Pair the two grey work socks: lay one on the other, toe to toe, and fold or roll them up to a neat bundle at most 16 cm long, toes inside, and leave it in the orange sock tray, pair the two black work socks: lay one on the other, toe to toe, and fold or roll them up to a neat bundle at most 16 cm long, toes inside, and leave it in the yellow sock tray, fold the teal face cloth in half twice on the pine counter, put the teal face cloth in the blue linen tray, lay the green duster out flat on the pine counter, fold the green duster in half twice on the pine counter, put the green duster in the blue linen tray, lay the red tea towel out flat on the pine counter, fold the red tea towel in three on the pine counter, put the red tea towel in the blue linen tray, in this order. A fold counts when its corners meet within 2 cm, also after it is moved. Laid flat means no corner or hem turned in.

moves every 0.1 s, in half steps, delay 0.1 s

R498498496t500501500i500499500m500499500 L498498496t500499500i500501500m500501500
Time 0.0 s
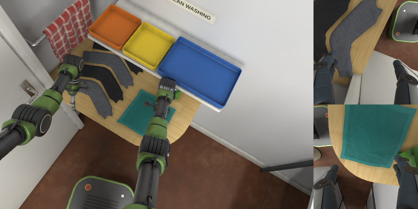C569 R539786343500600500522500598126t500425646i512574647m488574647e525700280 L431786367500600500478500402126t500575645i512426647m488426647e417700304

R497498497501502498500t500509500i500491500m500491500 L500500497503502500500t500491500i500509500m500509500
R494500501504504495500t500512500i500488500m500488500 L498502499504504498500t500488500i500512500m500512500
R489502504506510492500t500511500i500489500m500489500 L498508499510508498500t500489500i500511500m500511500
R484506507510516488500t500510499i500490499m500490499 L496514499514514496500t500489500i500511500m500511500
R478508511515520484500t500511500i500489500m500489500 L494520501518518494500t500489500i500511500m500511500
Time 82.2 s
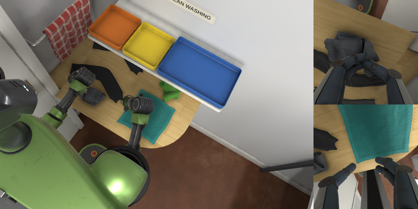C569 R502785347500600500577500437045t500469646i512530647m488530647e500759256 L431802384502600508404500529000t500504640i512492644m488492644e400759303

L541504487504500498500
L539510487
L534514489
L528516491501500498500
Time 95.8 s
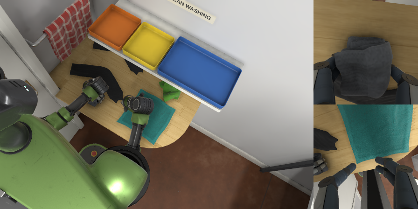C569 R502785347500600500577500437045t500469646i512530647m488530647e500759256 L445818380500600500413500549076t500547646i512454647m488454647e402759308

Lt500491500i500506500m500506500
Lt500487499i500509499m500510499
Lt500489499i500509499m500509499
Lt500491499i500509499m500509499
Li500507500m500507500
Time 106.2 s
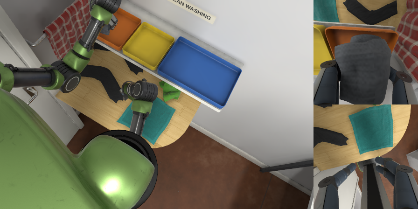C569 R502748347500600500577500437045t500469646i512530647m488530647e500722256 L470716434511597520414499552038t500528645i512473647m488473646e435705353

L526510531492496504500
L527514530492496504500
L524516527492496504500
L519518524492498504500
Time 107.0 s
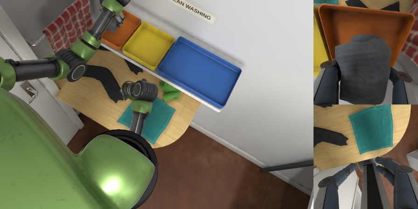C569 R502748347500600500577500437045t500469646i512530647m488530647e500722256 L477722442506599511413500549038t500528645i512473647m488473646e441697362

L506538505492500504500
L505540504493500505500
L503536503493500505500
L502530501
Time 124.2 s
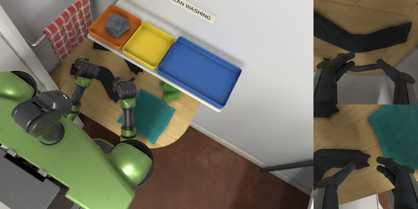C569 R488796380502599513560509421050t500466646i512533647m488533647e504791288 L441793414514590541410494544050t500534645i512467646m488467647e411794324

R501514508 L495520522502496501500
R501522514503502500500 L495530532500494503500
R504528521 L493538543500492503500
R506532528503504500500 L494542552502490504500
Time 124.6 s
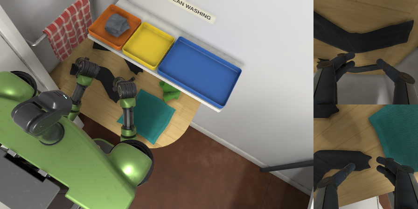C569 R488799382502599514560510421050t500466646i512533647m488533647e504792288 L440797419512590542409493541050t500534645i512467646m488467647e412794325

R508532532 L496542556502490504500
R509532536504504501500 L496542559502490504500
R510530539 L496540559502490504500
R510528542504504501500 L498536560502490504500
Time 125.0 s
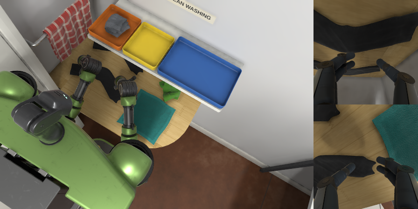C569 R489804388502599515558511420050t500466646i512533647m488533647e504791289 L440804428508590543407491536050t500534645i512467646m488467647e414793330

R510524544 L500532560502490504500
R512524546503504500500 L502528561500490503500
R514522550 L504526562499492502500
R515520551 L505522563497492500500
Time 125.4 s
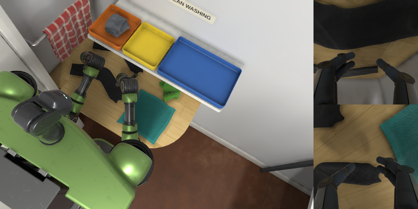C569 R491808395503599516557512419050t500466646i512533647m488533647e504790293 L440809438504590543406489531050t500534645i512467646m488467647e418792337

R517518558500502500500 L507520565496494499500
R518516561499504502500 L508518566494494498500
R521514566 L508516566494494495500
R523514570499504502500 L511514566494494495500
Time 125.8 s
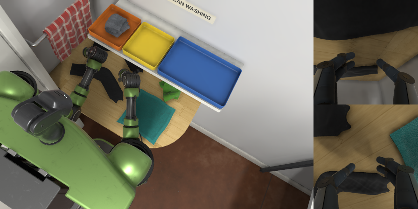C569 R494811405502599515556511418050t500466646i512533647m488533647e505788301 L441812449504591541405491528050t500534645i512467646m488467647e421790346

R524512571497504500500 L512512564494496495500
R524512571 L512510561494496498500
R524510571496502502500 L513506560491496498500
R526508573496502502500 L515504558488494498500
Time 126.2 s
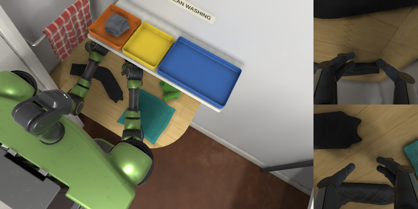C569 R497813415502599514554510417050t500466646i512533647m488533647e506784308 L442815458504593538404494527050t500534645i512467646m488467647e424787354

R529506575493504502500 L517502558486494499500
R529506578493504502500 L517502558486494499500
R528506574492504501500 L517502555483494499500
R525506567492504501500 L515502548483494499500
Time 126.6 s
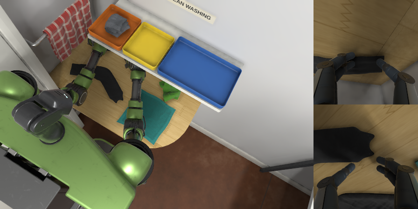C569 R502815429501600509553507415050t500466646i512533647m488533647e508775323 L445816468504595529403497524050t500534645i512467646m488467647e428779368

R520506555492504501500 L513502541483494499500
R514508543490504502500 L511504534482496500500
R509512528490502502500 L509506528483496502500
R506514518 L506508521484498500500
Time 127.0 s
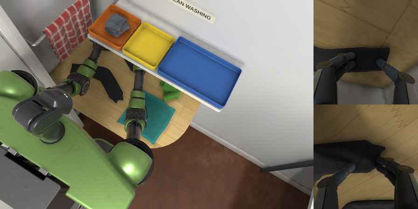C569 R504816437501600503551503414050t500466646i512533647m488533647e509767333 L447817474503598520402499521050t500534645i512467646m488467647e432771379

R504514508494500501500 L504508511489498501500
R502510504496500502500 L502506507492498501500
L502506501494498501500
L500504500i500499501
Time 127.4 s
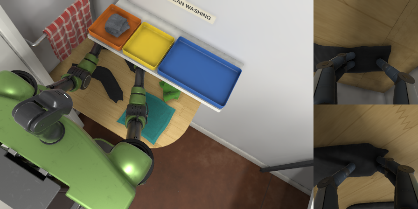C569 R505818438500600501551501414050t500466646i512533647m488533647e509765335 L447818476503599515402500520050t500534645i512468646m488467647e433767383

hold
hold
R500504500 L503504497
R499504502t500508498i500494499m500494499 Lt500492499i500505500m500506499
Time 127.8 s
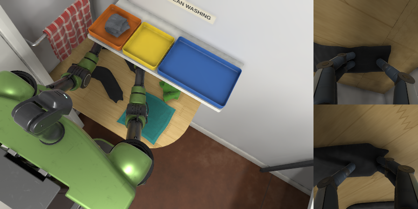C569 R505818438500600500551500414050t500466646i512533647m488533647e509764336 L448818476503599513402501520050t500534645i512468646m488467647e433766384

R497504503t500519495i500485497m500486497 L505506497t500481495i500514498m500515497
R497504503t500529490i500477494m500477494 L505506497t500470489i500523494m500523493
R496504502t500528488i500476493m500476493 L507504495502500501500t500472488i500525493m500523493
R496500502t500518493i500483495m500483495 Lt500484494i500517496m500516496
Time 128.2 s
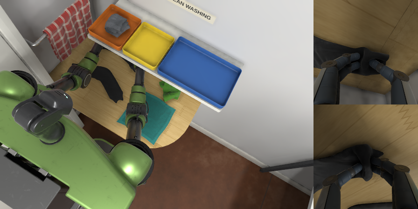C569 R504819439500600500551500414011t500488639i512516643m488517643e509763337 L448818476503599513402501520010t500511638i512483643m488485642e433766384

R496496502t500505501i500493500m500493500 L505498494t500497502i500507500m500506501
R499496502t500500503i500498501m500498501 L505498494t500503505i500502501m500502502
R499496502t500496504i500501502m500501502 L507498495t500506505i500499502m500498502
R497498503t500490505i500506503m500506503 L508500496503500500500t500511506i500494503m500494503
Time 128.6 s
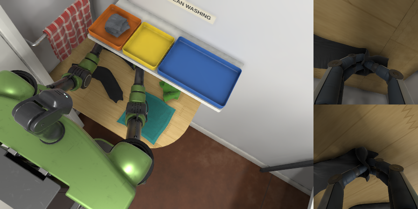C569 R504819440500600500551500414000t500494639i512510643m488510643e509763337 L449819476503599514402500520000t500505639i512491642m488491643e434766383

Rt500487506i500509504m500509504 Lt500514505i500490504m500490503
R497500503i500506503m500506503 L507500495t500509504i500492504m500493503
R497502500t500493503i500505502m500505502 L507500495t500506503i500491505
R497504500t500500501i500500501m500500501 L508502496t500501502i500495503m500501501
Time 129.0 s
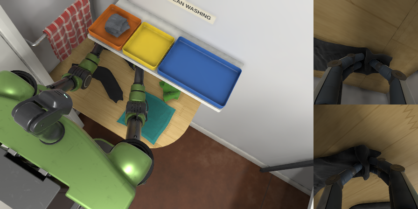C569 R503818441500600501551501414017t500482645i512516646m488516646e509761338 L450818476503599515402500520015t500517645i512488645m488483646e434766383

R496504502t500506498i500496499m500496499 L508504496t500494498i500501500m500506498
R497504503t500515494i500489496m500489496 L508504496t500483493i500510497m500514495
R497504503t500524488i500481492m500482492 L508504496t500475487i500517493m500521491
R497502503t500524486i500480491m500480491 L507502495503500500500t500477486i500518492m500520491
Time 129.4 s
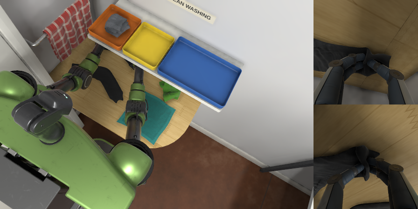C569 R503819441500600500551500414000t500494641i512508643m488508643e509760339 L451818476503599515402500520000t500506641i512493643m488493643e434766383

R496498502t500519489 L507500495t500481489i500517493
R496498502i500483492m500484493 L507500495i500516493
hold
Rt500519489 Li500516493m500516493
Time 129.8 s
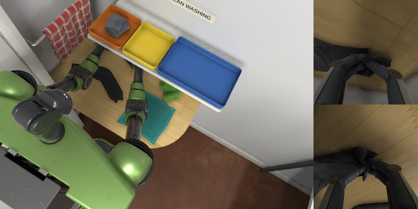C569 R502819442500600500551500414000t500494641i512507643m488507643e508760340 L452818475503599516402500520000t500506641i512494643m488494643e435767383

hold
Lm500516492
Lt500480488i500516492
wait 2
R499498494501500498500 L499500494503500500500
R498494490503500497500 L498498490506502499500
R493492484507500495500 L494494482510502500500
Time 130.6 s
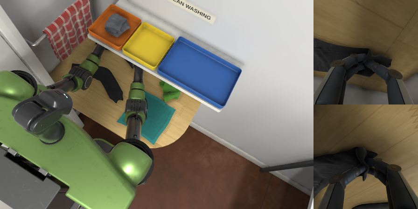C569 R502819442500600500551500414000t500494641i512507643m488507643e508759340 L452818475503599517402500520000t500506641i512494643m488495644e435767382

R489488476509500495500 L489490476514502499500
R484484469513500493500 L485486467518502500500
R482482462515500491500 L482482462523502500500
R479482460516500490500 L480482458523504503500
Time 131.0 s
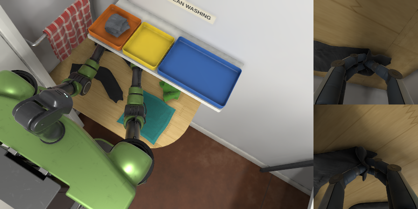C569 R500817439503600506551503414000t500494641i512507643m488507643e507765335 L450817472504597524402499521000t500506641i512494643m488495644e433772377

R478482457518500491500 L480482455522504505500
R477482455518500491500 L478482454523504506500
R475482454518500491500 L479482452523504506500
R475482451518500491500 L479482450522504508500
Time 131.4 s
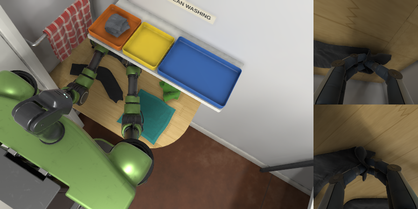C569 R496814432509598516551509415000t500494641i512507643m488507643e504776323 L447814465502593537403493522000t500506641i512494643m488495644e428782363

R474480450516500490500 L478480448522504508500i500517492
R472478449513500493500 L478478448517504511500
R472476449 L475476449511504514500
R473472447 L475472449506504518500m500516492
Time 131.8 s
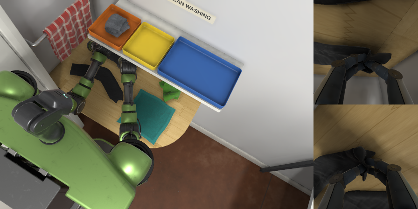C569 R492811425513596523552514416000t500494641i512507643m488507643e502782313 L443811458498589546404486524000t500506641i512494644m488495644e425787352

R472470449501500498500 L473470447503504518500
R473470447 L473468447502504520500
R472470446 L472470446502504520500
R470474445496500502500 L471474443498502519500
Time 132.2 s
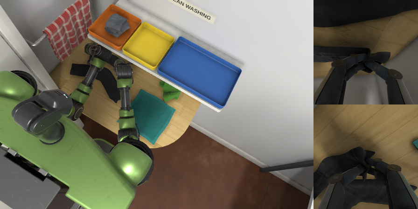C569 R488807418513596524552514416000t500494641i512507643m488507643e501784309 L439807451491588548406477525000t500506641i512494644m488495644e423789347

R470476442491500505500 L471476443493500515500
R468480441487500507500 L470480442490498512500
R469482444485500509500 L469482444488498508500
R470488445485500509500 L470488445485496506500
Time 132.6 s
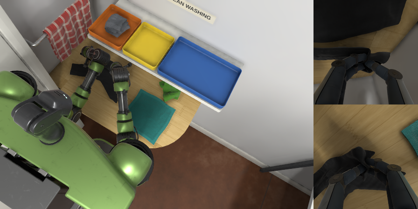C569 R484804409511597520552511415000t500494641i512507643m488507643e500786305 L434804442484588545408470526000t500506641i512494644m488495644e421791342

R472494449485500509500 L470492448485496503500
R475504451485500509500 L472504452483496499500
R478512457485500509500 L474514456482496493500
R481522464487500507500 L476522463482496490500
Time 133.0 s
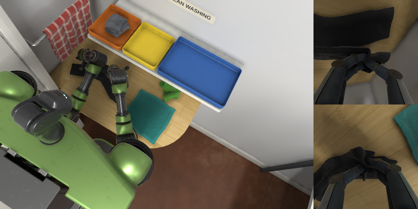C569 R479803401507599512551507414000t500494641i512507643m488507643e499787303 L430803434483591537408471527000t500506641i512494644m488495644e419792339

R484528469487500507500 L480526468482496490500
R488528477491500505500 L483524476485496493500
R493522484492500504500 L487520481488496496500
R496514489 L492512488
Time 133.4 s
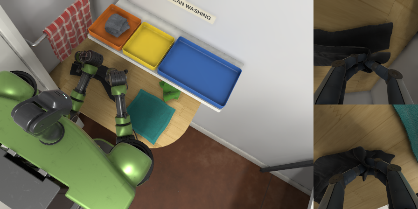C569 R477807397503600506551503414000t500494641i512507643m488507643e499787301 L426807429486595528406478527000t500506641i512494644m488495644e417792337

hold
hold
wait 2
R500500497 L500500497500500497500
R498500496 L498500496498498496500
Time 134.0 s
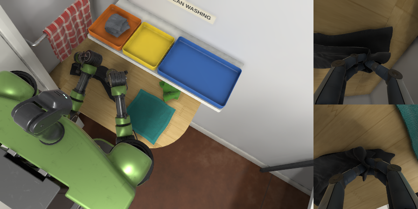C569 R476809396503600504551502414000t500494641i512507643m488507643e499788301 L426809428487596526406480527000t500506641i512494644m488495644e417792337

R498504493499500502500 L497502495495496496500
R496506492497498503500 L494504492494496495500
R496510489 L493508489492494494500
R496514489496498502500 L492512488489492491500
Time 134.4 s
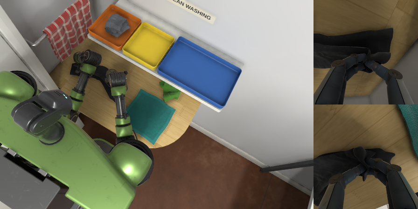C569 R476809395502600503551502414000t500494641i512507643m488507643e499788300 L425809428489597523405483526000t500506641i512494644m488495644e416792337

R494516488496498502500 L492514488489492491500
R494518488495498503500 L492514488489492491500
R494520485 L493516487488492490500
R494520485497498503500 L493518487488494490500
